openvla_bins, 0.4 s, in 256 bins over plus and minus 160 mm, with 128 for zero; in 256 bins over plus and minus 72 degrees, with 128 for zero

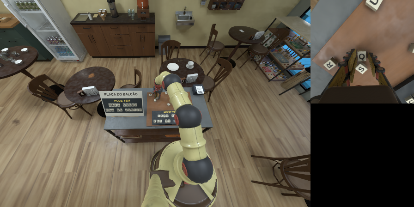R 29 -76 1233, 0 51 86, 76 56 -33, 33. Base. Head -2 59. Camera 1070, 0 -51 -86

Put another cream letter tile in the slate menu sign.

128 128 129 128 128 128 40 128 128 128 128 128
